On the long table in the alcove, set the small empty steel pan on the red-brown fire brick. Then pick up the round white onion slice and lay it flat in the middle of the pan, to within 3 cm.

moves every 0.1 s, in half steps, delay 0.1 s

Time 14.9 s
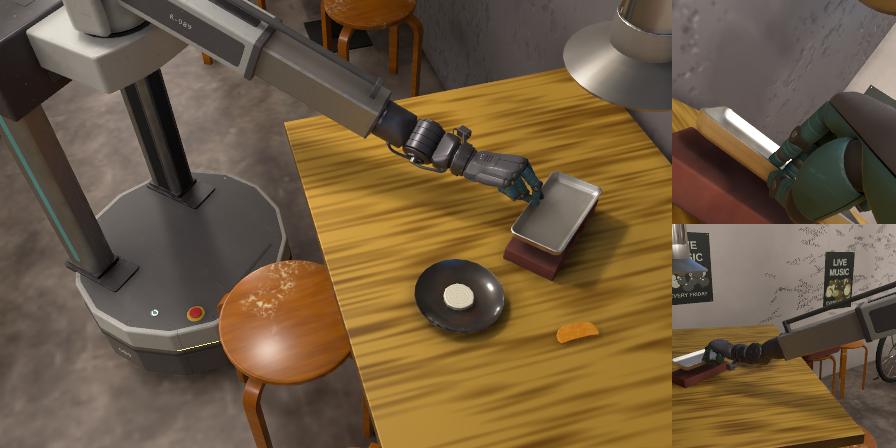C550 R579738464562571466561429464000t516544619i523559622m506556622r492529565l483531557e507713497

R497496499
hold
hold
hold
R502504499
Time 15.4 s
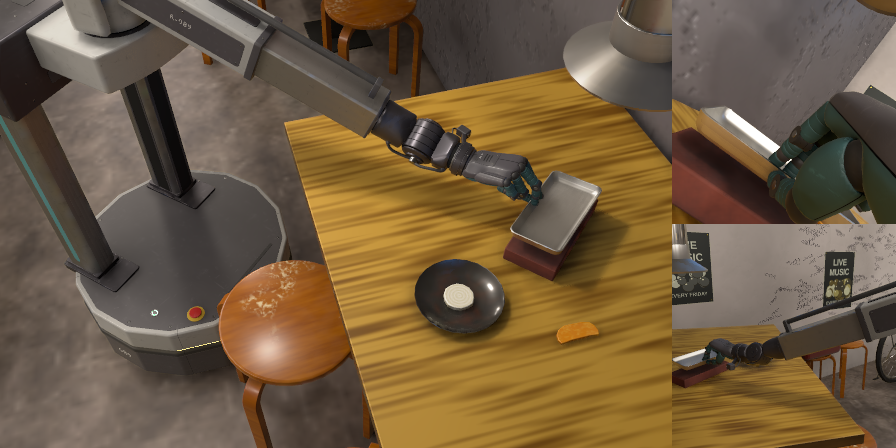C550 R579738464562571466561429464000t516544619i523558622m506556622r492529565l483531557e507713497

R502510499500498500500
R503516501501496502500
R501520502501496502500
R500518500501498502500
R500512500501498502500
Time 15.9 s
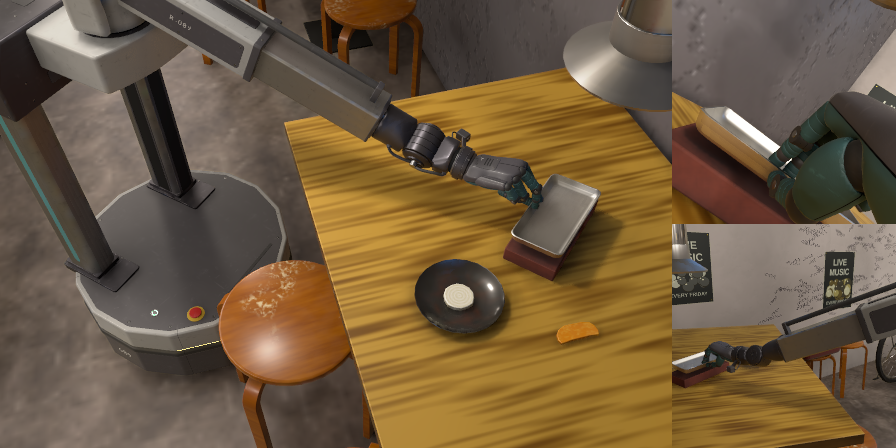C550 R579741465562571468562430464000t516544619i523558622m506556622r492529565l483531557e507715496

R500508500
R502508499t502515493i499492498m500491495
Rt500505498i500497499m500497498r500500499l501500500
R499500498t500499500i500501500m499500500r500499500l499500500
Rm499500500r499500500l500500501
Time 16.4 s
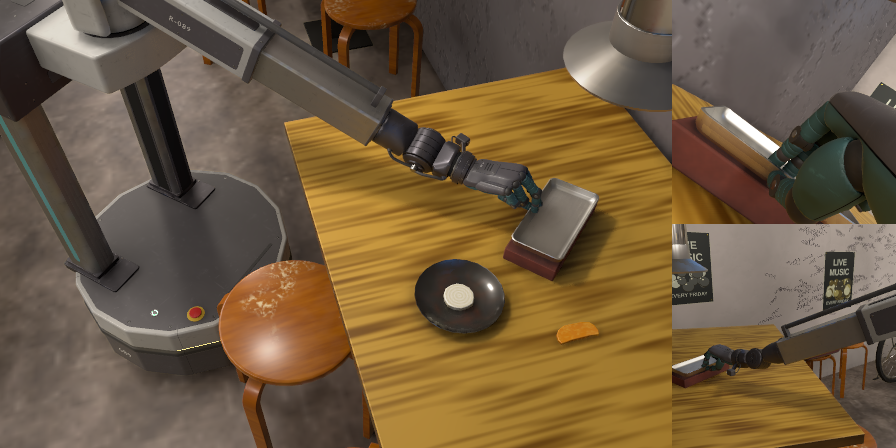C550 R579744465562572469563431465000t516543619i523559622m507556622r492529565l483531557e508717495

Rt500499500m500501500r500501500l500500501
Rt500499500i500501500r500501500l501500500
Rt500497500i500503500m500503499
Rt499490501i500507500m500507500r500500503l500500504
Rt499488502m500508500r499501505
Ri500503500m500505501r499501506l500500509
Rt499491503r499501506l500500505
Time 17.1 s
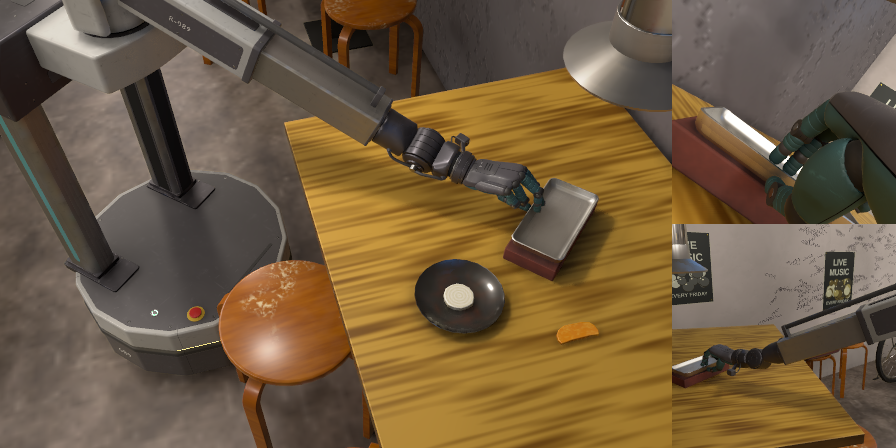C550 R579744465562572469563431465013t516536620i523566623m506564622r492529568l483531560e508717495

Rt500497501i501499500r499502504l500500506
Rr500501503l500500504
Rr500501503l500500504
Rl500501502
R499498498i500501500m500501500r500500502l500501502
R499488498l500501502
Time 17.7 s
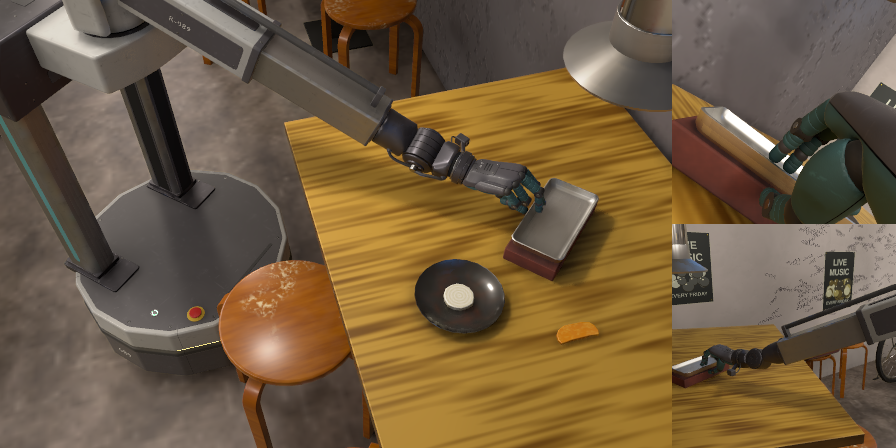C550 R579744465562572469563431465022t515529622i524566623m506566623r491532577l482531568e508717495

R498476496499500498500t500498500i500503500m500503500l500501502
R492458489490496498500t500494500i500506500m500506500l500501502
R482448480479492500500t500491500i500509500m500509500
R471452468470488503500t500489500i500510500m500510500
R460462455463486506500t500488500i500511500m500511500
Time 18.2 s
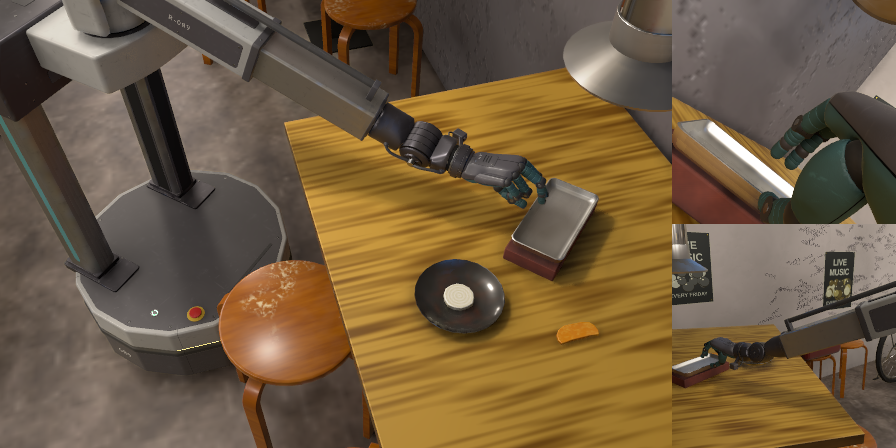C550 R577736463563569465564428472033t515524622i524572623m506572623r491532578l482532570e505712494

R456476447461484512500t500488500i500511500m500511500
R452488444461484516500t500488500i499508500m500511500
R451500442462484518500i499506500
R451506442464484522500i500505500
R454510443466484525500
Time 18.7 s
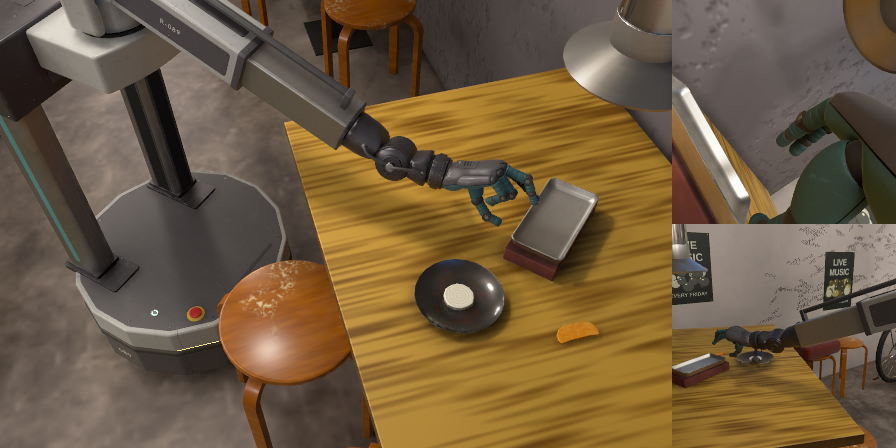C550 R565730449561562451573432506066t515506622i523587623m506588623r491532578l482532570e493707480

R454514443465484528500
R454518443466484530500
R454520443469486530500
R455522445469486535500
R455522445470486537500
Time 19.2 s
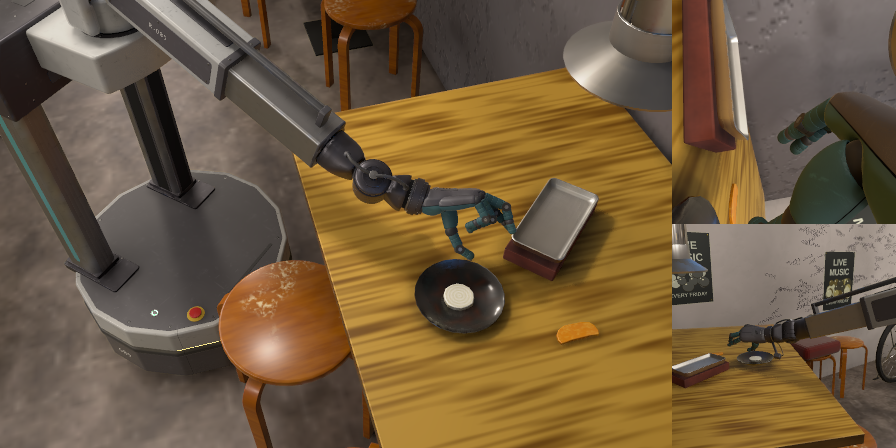C550 R553733434554559440584458535070t515505622i524590623m506590623r491532578l482532570e484704466

R457522448472488537500
R461524453476490536500
R471520463481494528500
R480514475487498518500
R489508488494498510500
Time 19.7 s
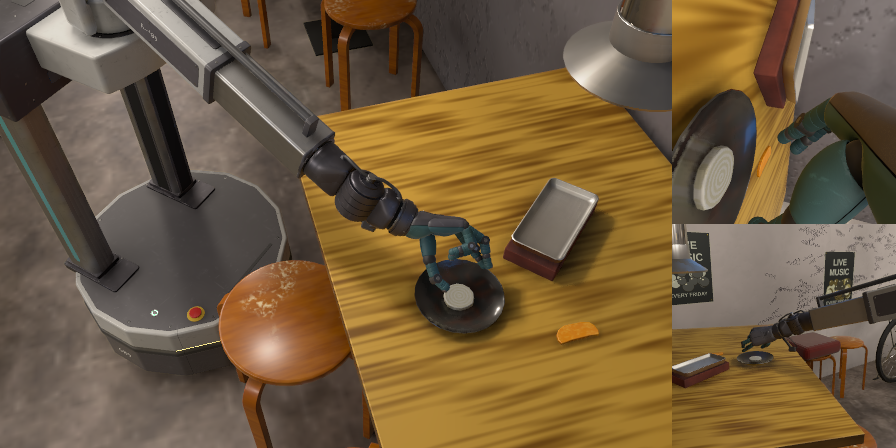C550 R542739421542559431587495549070t515505622i524590623m506590623r491532578l482532570e480700456

hold
hold
hold
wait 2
R503500501
hold
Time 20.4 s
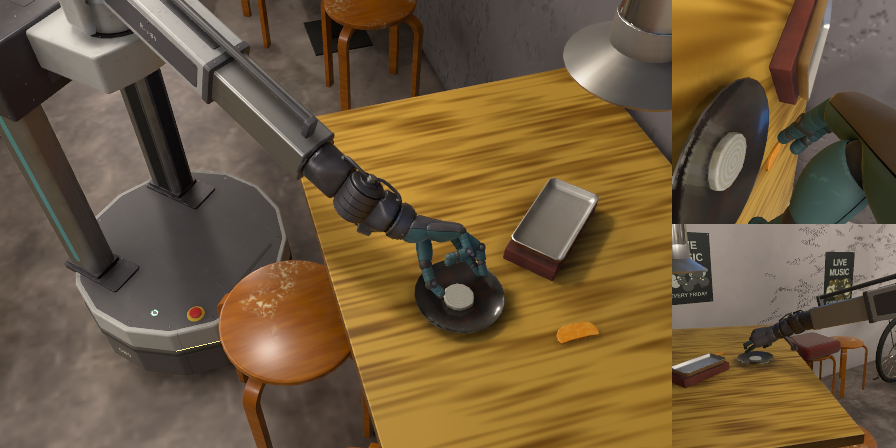C550 R540740419540559430587500550070t515505622i524590623m506590623r491532578l482532570e480700455

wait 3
Rt500497500i498504499m499489499
Rt500491501i495509498m499469490
Rt500487500i494511496m499456476
Rt500488500i494509497m501460468
Rm501477475
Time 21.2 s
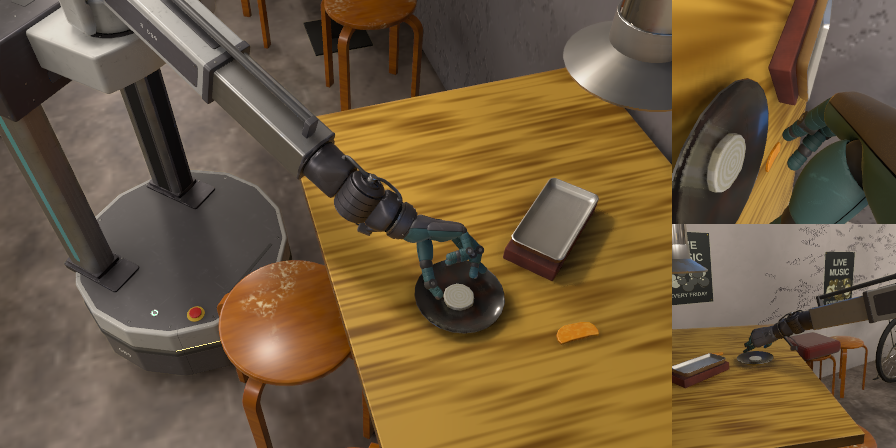C550 R540740419540559430587500550067t515497623i519598621m505560614r491532578l482532570e480700455

Rm501493491
Rm501497494
Rm500498496
R500504500t500504500i499497501
R500510500t500507500i499494502
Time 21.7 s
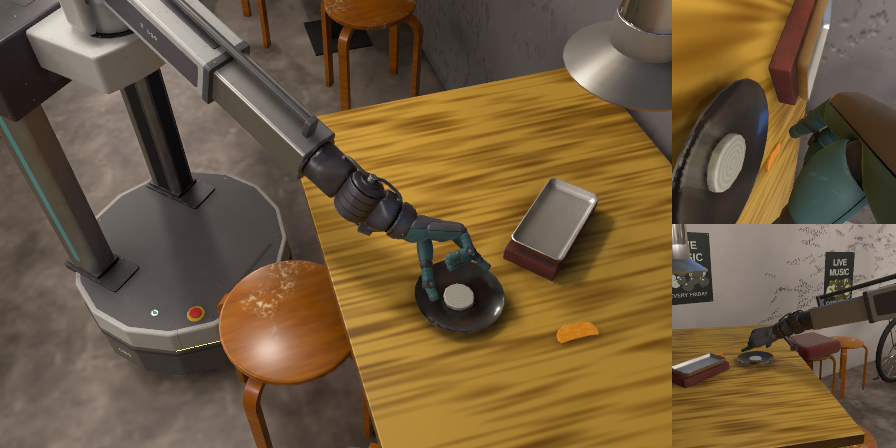C550 R540740419540559430587500550065t515490622i516603619m506537588r491532578l482532570e480700455

R500520500t500510500i499491503
R502530499t500511500i500490503
R502534499t500510499i500495501
R500532500t500504500i500495501m500500499r500500499l501500500
R500526500t500499500i500499500m500501500
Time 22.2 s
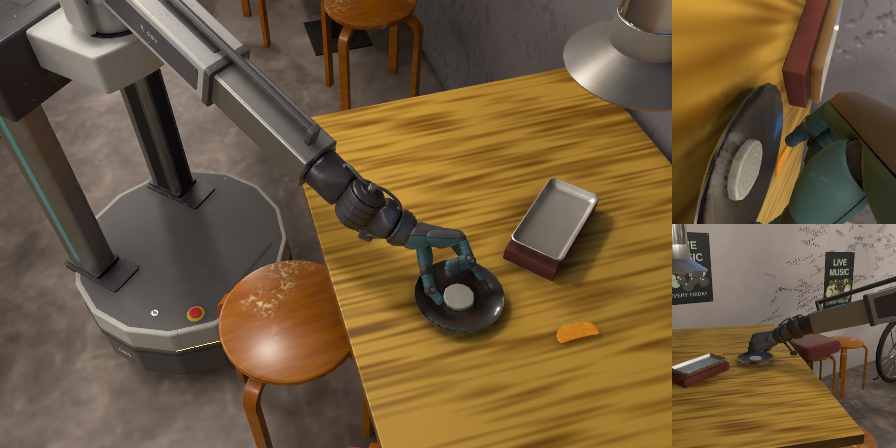C550 R541746420540559430587500550046t515503622i515592622m506536587r491532578l482532570e480705455

R500522500t500501500i500497500m500500501
R500518500t500501500i500498500m500500501
R500514500t500511499i500491501m500499498r500499498l500500499
R502508499t500502500i500499500m500500499r500499500l500500501
Ri500501500
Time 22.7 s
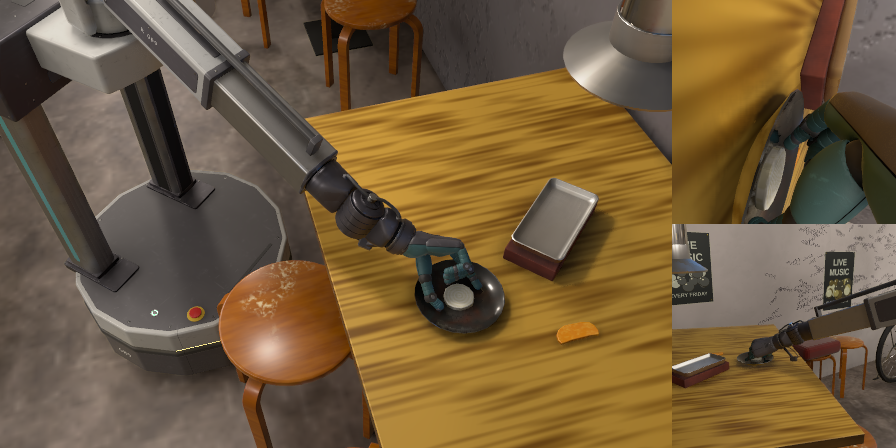C550 R541751420540559430587500550040t515507622i515587622m506536587r492531578l482532570e480710455

R499502498i500494500m500500501r500500501
R499502498t501501500i500489501m500500501
Rt501503500
Rt502504500i500493500
Ri500498500
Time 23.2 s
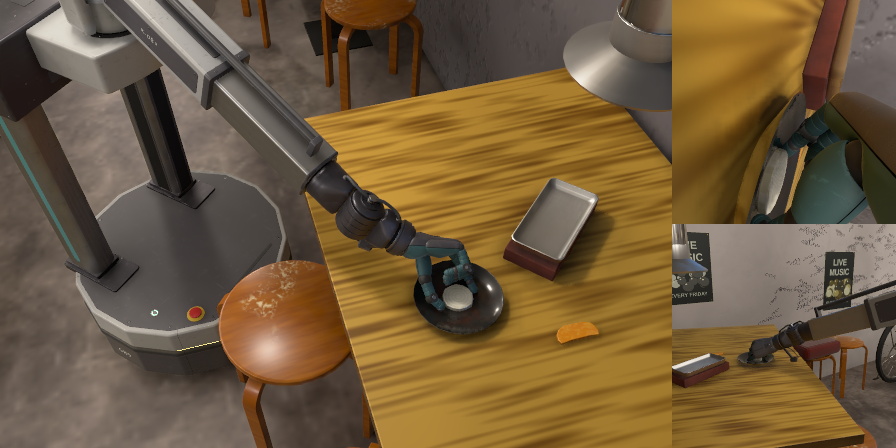C550 R541752420540559430587500550033t513508622i515578623m506536587r492531579l482532571e480710455

Rt502504500
Rt502502500i501494500r500500499
Rt502505500i501488499m500499497r500499497l501500498
Rt502509499i501483498m500498496r500499496l502499496
Rt502510499i501486498m500498496r500499496
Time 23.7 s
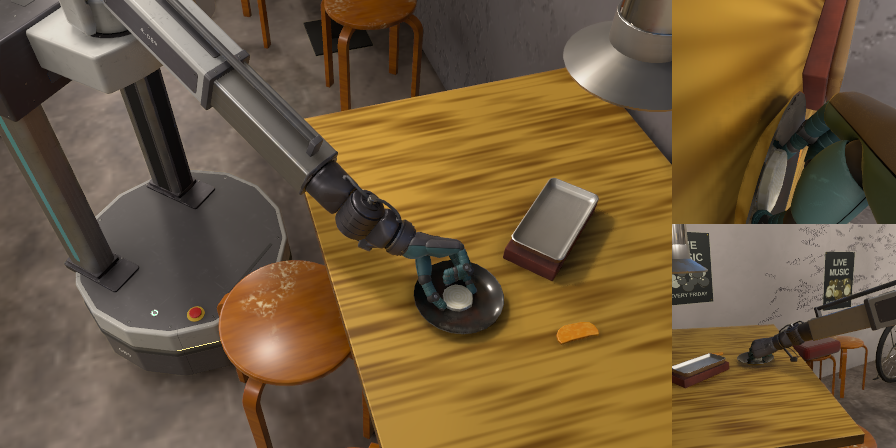C550 R541752420540559430587500550030t514511622i515576623m506536586r492531578l482532570e480710455

Rt502514498i501485498m500498496r500499496l502499496
Rt502513498i502486498m500498496r500499496l502499496
Rm500499496r500499496l501499496
Rm500499496r500499496l501499496
Rm501499496r500499496
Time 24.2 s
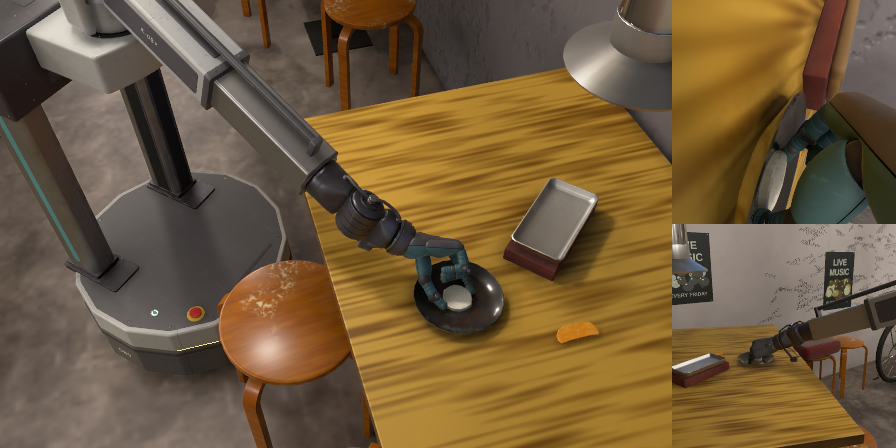C550 R540752420540559430587500550025t513513622i515573623m506533579r492529572l484530563e480710455

R502500499i501485498m501499496r500499496l501500498
R502494499m500499496r500499496
R502486499m500499496r500499496l500501499
R503472501
R504462503m500500497r500500497l500501499
R507458505
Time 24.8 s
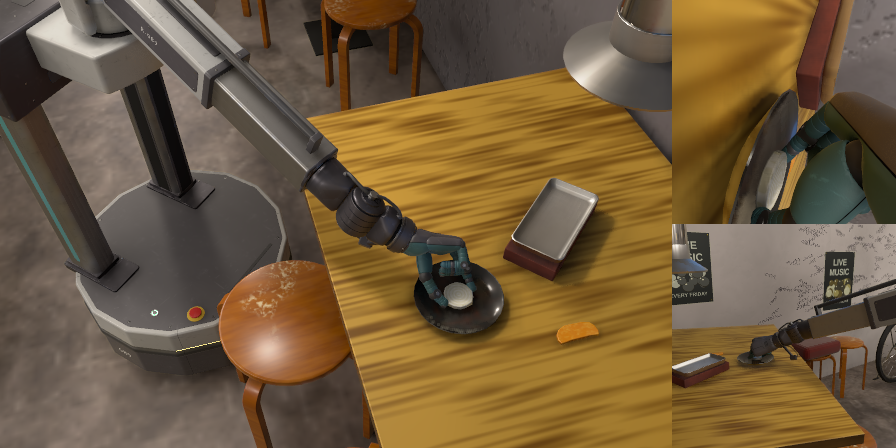C550 R541749420540559430587500550024t515513622i514573623m507531573r492528567l483530559e480707455

R508460507
R507468505t499511498m500501498r500501498l500501499
R504480503
R502490499
Rr499500498
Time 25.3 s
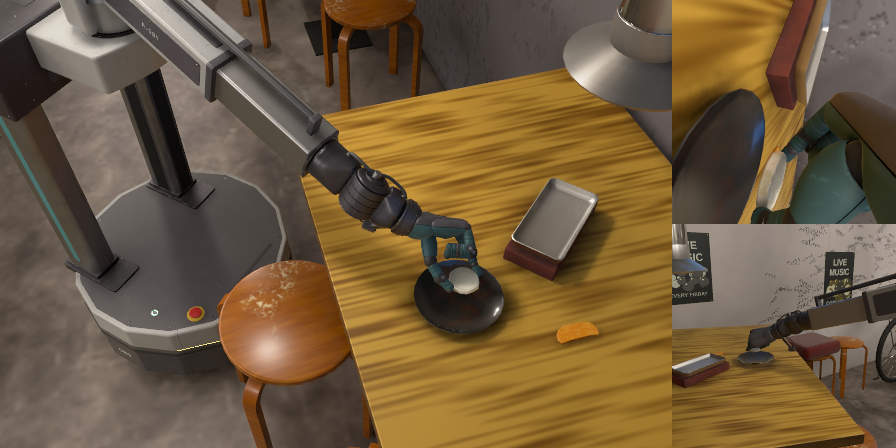C550 R542740421540559430587500550024t514513622i514573623m507532570r492528565l483531557e482700457

hold
hold
hold
R511494508
R526488520499496498500
R546480535499492498500
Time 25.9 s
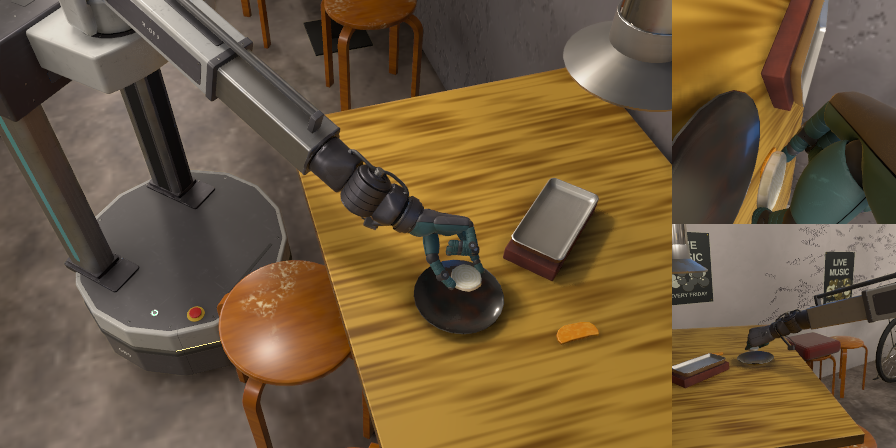C550 R544738422541559430587500550025t514513622i514573623m507532570r492528564l483531556e482699457

R562478548500488500500
R574478558500486500500t499511498i503485498
R579480562500486500500
R581484563500486500500
R581490563500486500500
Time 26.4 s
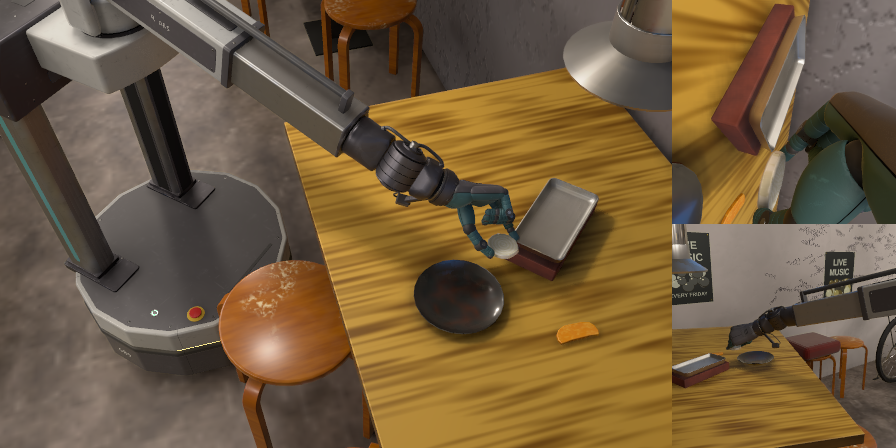C550 R562733437548558435581500559024t513513622i516573623m507533570r492528564l483531556e495695464

R581498563500484500500
R581504563500484500500
R575512560502486499500
R566518551502488499500
R548520538499490498500
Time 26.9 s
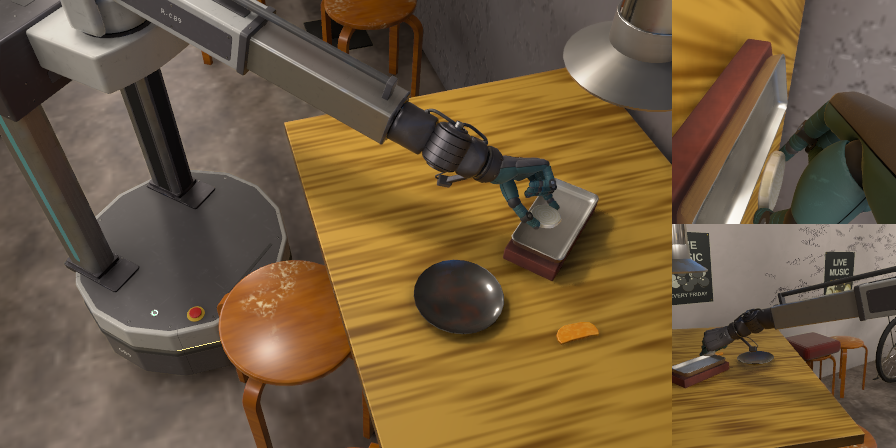C550 R583734453556559441572500569024t513513622i516573623m507533570r492528564l483531556e514695473

R530514522
R513508511
R503502501502498499500
R499500498
hold
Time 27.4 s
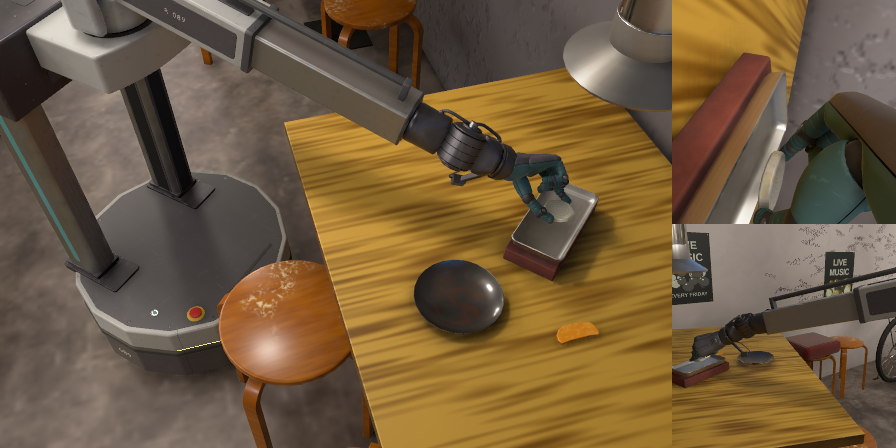C550 R589737458558558443570500572024t513513622i516573623m507533570r492528564l483531556e521698476

Rt502511498
hold
R498500496
hold
hold
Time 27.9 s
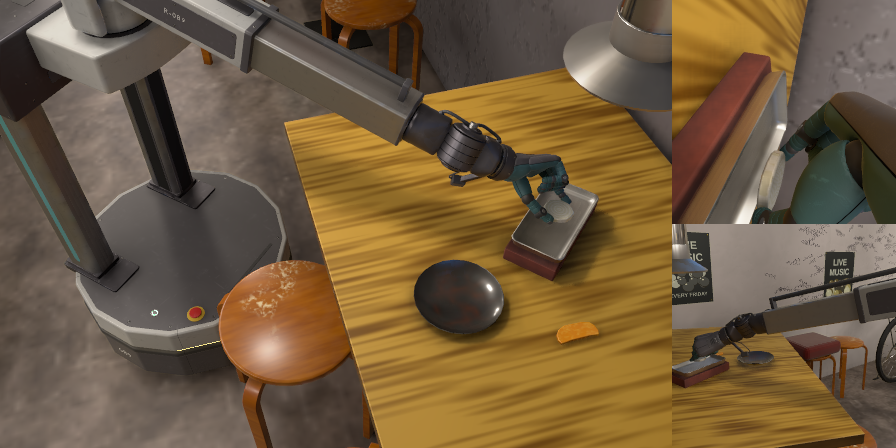C550 R589737458559558444570500572024t514513622i516573623m507533570r492528564l483531556e521699476

hold
R499506498
R499512498
R499520498501500502500
R499522498
R500520500
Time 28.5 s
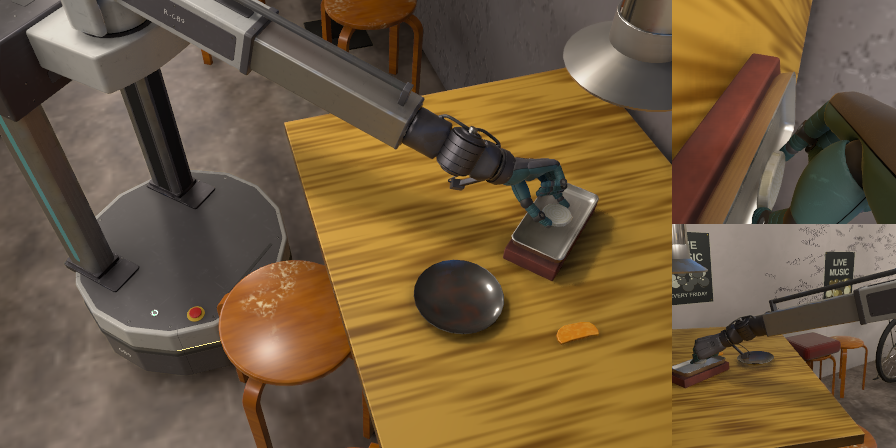C550 R589740458558559444569500572024t514513622i516573623m507533570r492528564l483531556e521701475

R500514500
R499512498
R499510498t500508499i500489499
Rt500503500i500496500r500500499
Rt500499500i501500500r500501500
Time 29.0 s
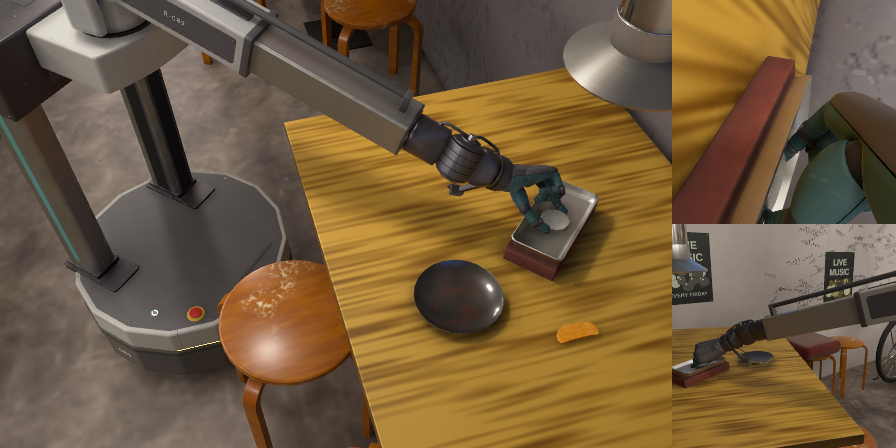C550 R589744458558559444569500572025t514513622i515574623m507533570r492528564l483531556e521704475

Ri501500500r499500500
Ri500501500r499500500
Rt500499500r500500499
Rt500497500i500502500r500500499
Rt500494499i500508499m500500505r500500503l500499504
Rt501494499i500512499m500501510l500500504
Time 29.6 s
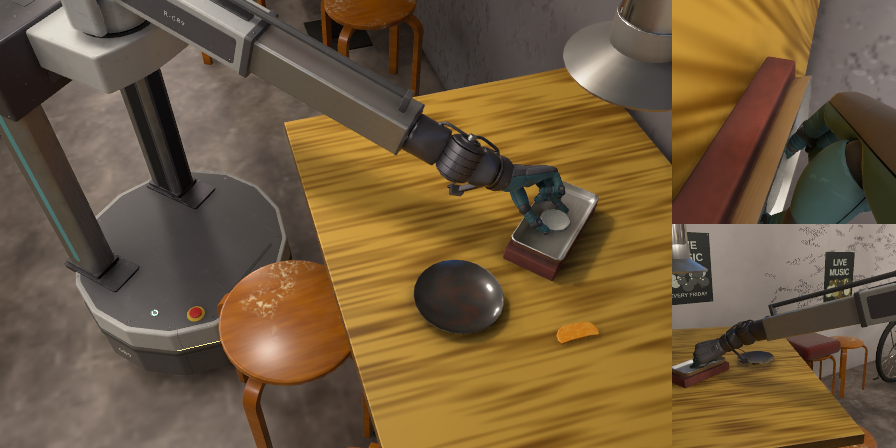C550 R589744458558559444569500572030t514509623i516577623m507533570r492529565l483531557e521704475

Rt501497499i500511499m499502511r500502509l500500509
Rt501501500i500504500m499502510l500501505
Ri500499500m499503508r500501505l500501508
Rt501500500m500502506r500501505l500502507
Rt501503500
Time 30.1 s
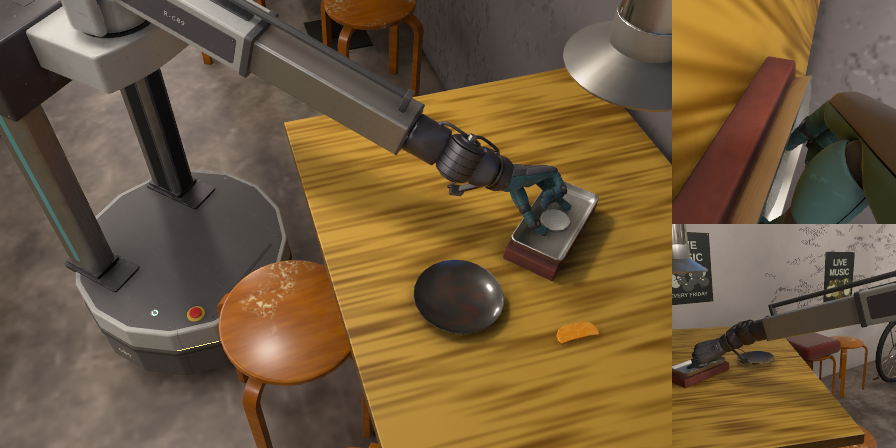C550 R589744458558559444569500572040t514506622i516587623m506535585r492530575l482531566e521704475

Rt501506500i500495500m500501501r500501502l500501503
Rt501510500i500492501m500499497r500499497l501499498
Rt501507500i500495501m500498496r500499496l501499496
R501496497t501503500i500499500m500498496r500499496
R499488498t501500500i500499500m500499496r500499496l501500498
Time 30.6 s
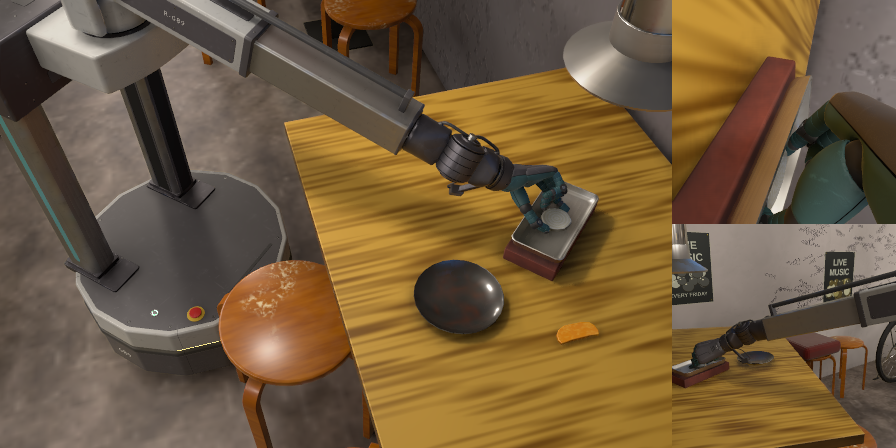C550 R589744458558559444569500572029t515513622i516581623m506535584r492530575l483531567e521704475

R497474499t500499500i500499500m500500498r500500498
R487452500t500495501i500504500m500501500r500500499l500500501
R474434502t500488500i500513498m500501503r499501502l500500502
R455428506t500484500i500517497m500501505r499501503
R446432506t500487499i500514497m500501504l500501502
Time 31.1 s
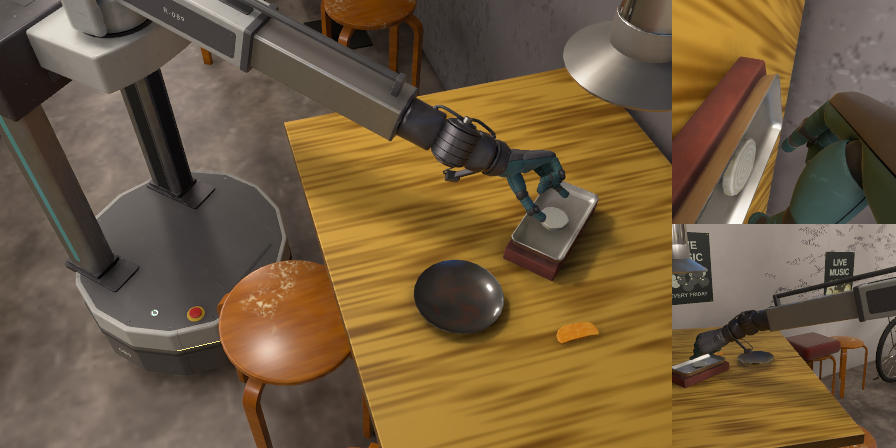C550 R585733458558559444569500572041t515505622i516588622m506535583r491530575l482531567e518696476

R454448504m500501503r500501502l500501502
R472466503t500497500l500501502
R487484500l500501502
hold
Rl500500502
